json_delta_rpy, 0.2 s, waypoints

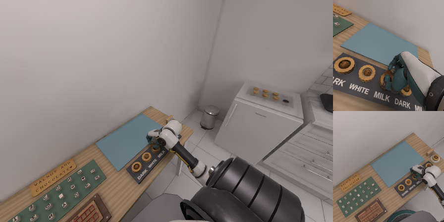R 409 -239 59, -3 25 -97, 99 12 0, 9, tips 16 27 107, 18 58 109, 6 44 65, -10 42 57, -22 41 52. Base. Camera 61 -59 661, 58 -49 -65, -64 -77 1

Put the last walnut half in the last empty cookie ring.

{"arm": {"position": {"x": -6.7, "y": -11.0, "z": -9.2}, "rotation": {"roll": 0.1, "pitch": 0.0, "yaw": -6.5}, "grip": 0.00, "thumb": {"thumb_x": -0.6, "thumb_y": 2.2, "thumb_z": -1.9}, "index": {"index_x": 1.0, "index_y": -6.9, "index_z": -3.8}, "middle": {"middle_x": 0.0, "middle_y": 0.1, "middle_z": 0.0}, "ring": {"ring_x": -0.1, "ring_y": 0.2, "ring_z": -0.3}, "little": {"little_x": 0.3, "little_y": 0.0, "little_z": 0.0}}, "base": {"forward": 0.0, "left": 0.5, "turn_left": 0.0}}
